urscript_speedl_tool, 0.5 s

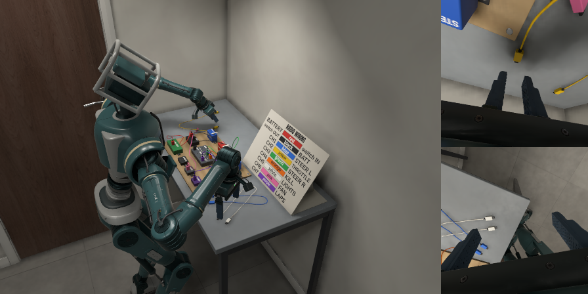R 23 904 945, -1 100 0, -48 0 -88, 110. L -40 1041 1781, 43 85 31, -58 0 81, 25. Base. Camera 1109, 0 57 82, 100 1 0

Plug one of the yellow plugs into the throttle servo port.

speedl(in_tool([0.000, 0.000, 0.000, 0.00, 0.00, 0.00]), a=5) # right
rq_move(0) # right
speedl(in_tool([0.039, 0.001, 0.074, 0.00, 0.00, 0.00]), a=5) # left
rq_move(198) # left
set_base([0.000, 0.000, 0.000])
